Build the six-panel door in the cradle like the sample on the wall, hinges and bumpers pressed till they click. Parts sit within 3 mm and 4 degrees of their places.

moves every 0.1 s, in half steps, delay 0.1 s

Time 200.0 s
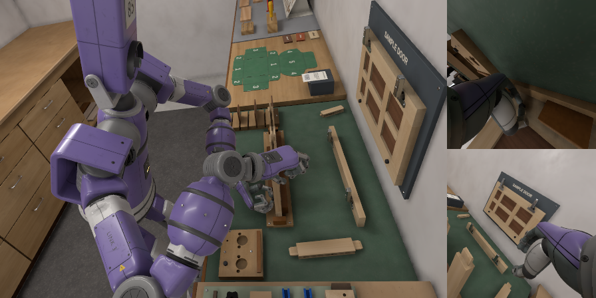C542 R517647377532593519586463535038t515520624i524573626m506573625r490540566e442634299 L506718412599511492513445582002t518466606i519443608m506455563r489457555e463663500

hold
L503500500t501497498i501505497
L504500499t500499499i500504498m500500501r501501501
Lt500498499m500500502r501501502
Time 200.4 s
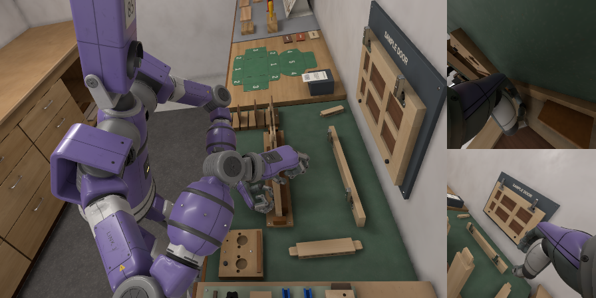C542 R517647377533593519586463535038t515520624i524573626m506573625r490540566e442634299 L507718412599511492513445582002t518466606i519443608m506455563r489457555e463663500

L506500500
Lt500497499i501505498r500500501
L500500500t500496498i501506497m500500499
Lr500500499
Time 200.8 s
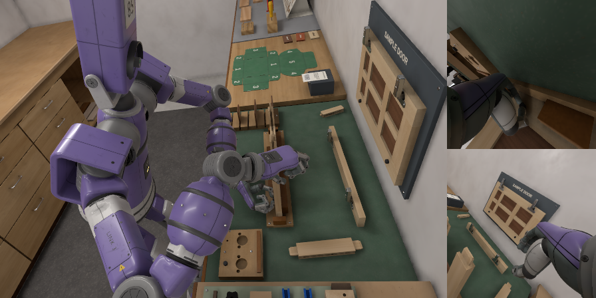C542 R517647377533593519586463535038t515520624i524573626m506573625r490540566e442634299 L507718412599511492513445582002t518466606i518443608m506455564r490457557e463663500

hold
hold
Lr500499499
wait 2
Lt500498499i500503499
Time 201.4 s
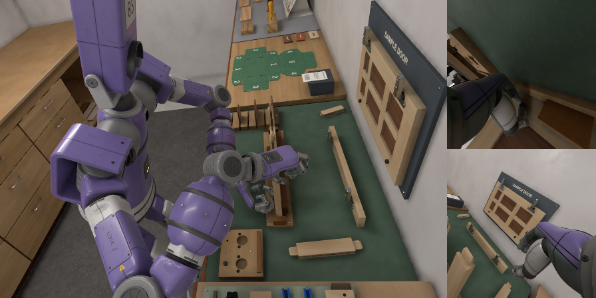C542 R517647377532593519586463535038t515520624i524573626m506573625r490540566e442634299 L507718412599511492513445582002t518466606i518443608m506456563r490457556e463663500

Lt500501500i500499500r500501501
hold
Lt500502500i500498500
Lt500503500i500498499
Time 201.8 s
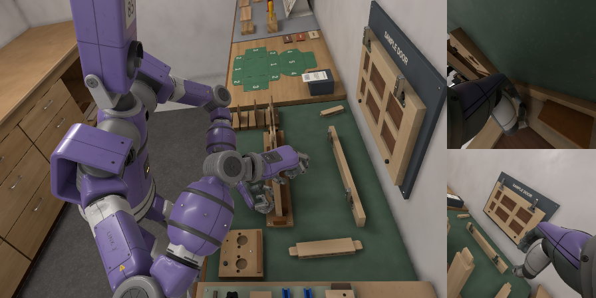C542 R517647377532593519586463535038t515520624i524573626m506573625r490540566e442634299 L507718412599511492513445582004t518467606i518441608m506456563r490457557e463663500

Lt500505502i499496500
Lt500505500i499493500m500501505r500501504
Lt499502500i499495500m500501507r500502506
Lm500501507r500502506
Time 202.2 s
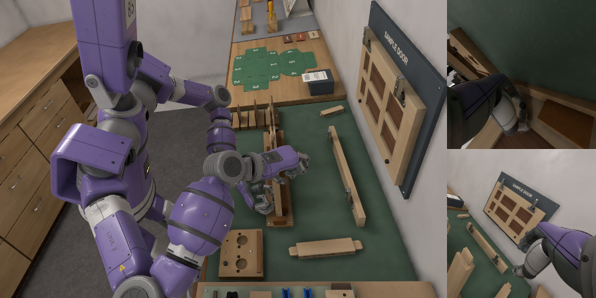C542 R517647377532593519586463535038t515520624i524573626m506573625r490540566e442634299 L507718412599511492513445582011t518472607i518436608m506456566r490458559e463663500

Lm500500506r500501505
hold
Lr500500502
L496500501m500500501
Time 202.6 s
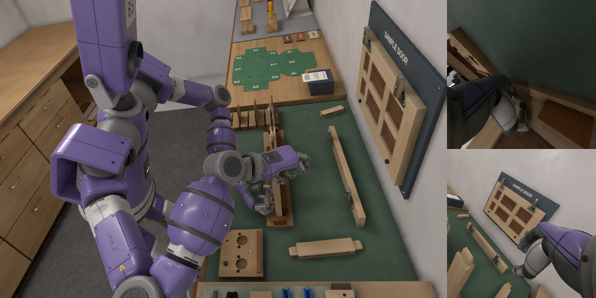C542 R517647377532593519586463535038t515520624i524573626m506573625r490540566e442634299 L507718412599511492513445582012t517472606i517434608m506457573r490460565e463663500

L489500502r500500501
L483500502
L483500502
L489500502
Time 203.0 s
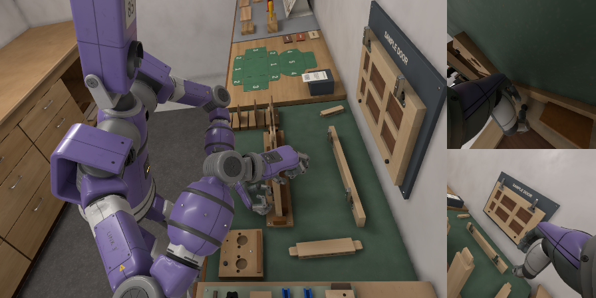C542 R517647377532593519586463535038t515520624i524573626m506573625r490540566e442634299 L504717412599511492513445582012t517472606i517434608m506457574r490460566e462663500

L496500501
hold
hold
L497500500t500496500i500504500
Lt501495500i501505500
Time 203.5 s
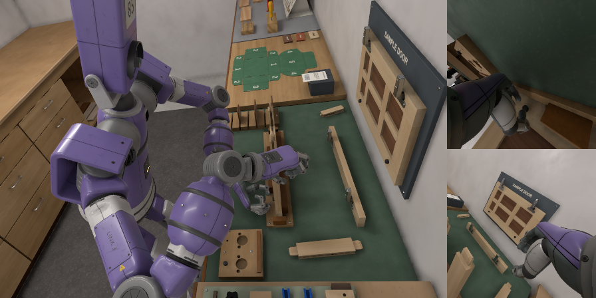C542 R517647377532593519586463535038t515520624i524573626m506573625r490540566e442634299 L503717412599511492513445582011t517472606i517434608m506457574r490460566e462664501

L497500500i501505500
L497502500500498497500i501505500
Lt500499500i501505500
L498500501t499498500i500505500
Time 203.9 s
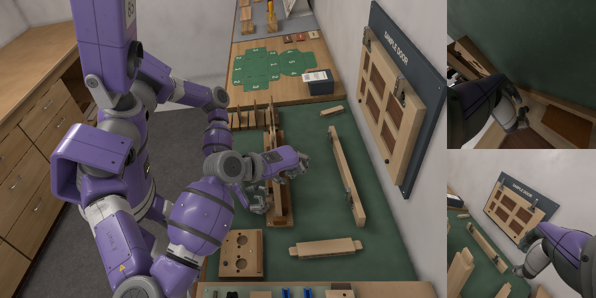C542 R517647377532593519586463535038t515520624i524573626m506573625r490540566e442634299 L503718412599510493512444582003t518467606i519441608m506457574r490460566e461664500

L498500501t499497500i500505500
Lt500497500i500505500
Lt500497500i500505500
Lt500497500
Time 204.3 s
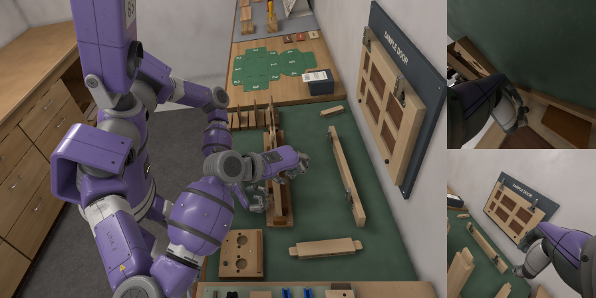C542 R517647377532593519586463535038t515520624i524573626m506573625r490540566e442634299 L502718412599510493511444582000t517464607i519447609m506457574r490460566e461665500

Lt500497500i500502499
Lt500496500
Lt500495499
L503498500t500499499i500502499
L507498499501502502500t501498498i501504498m500500498r500500497
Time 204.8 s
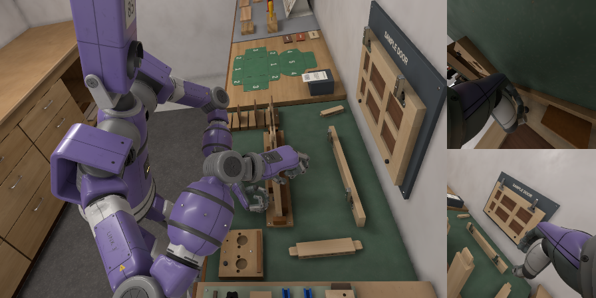C542 R517647377532593519586463535038t515520624i524573626m506573625r490540566e442634299 L502718412599510493511444582000t517460607i519448608m506457574r490460566e461665500

L510500499m500500497
L511500501m500500497r500500497
L510500499t500498499i500502499m500500497r500499498
L510500499r500499498
